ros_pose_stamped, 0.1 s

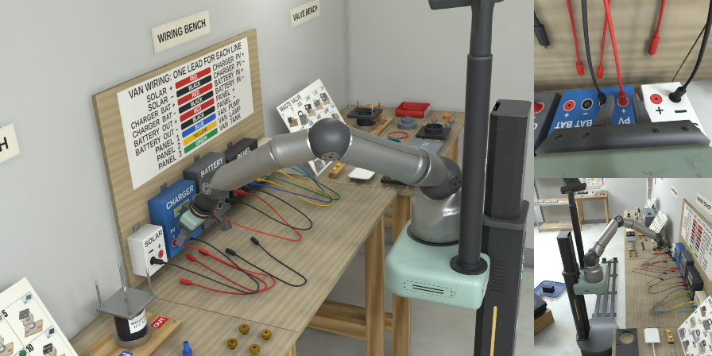R 695 266 104, 57 0 -82, 1 100 0, 30. Base. Camera -273 1567 951, 43 -81 -39, -90 -44 -8
pose: {position: {x: 0.6948, y: 0.2658, z: 0.1042}, orientation: {x: 0.003, y: 0.955, z: -0.001, w: 0.297}}
gripper: {position: 0.0301}
base: {forward: 0.0000, left: 0.0000, turn_left: 0.000}

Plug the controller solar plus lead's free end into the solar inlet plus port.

pose: {position: {x: 0.6578, y: 0.2795, z: 0.1161}, orientation: {x: -0.017, y: 0.954, z: 0.009, w: 0.299}}
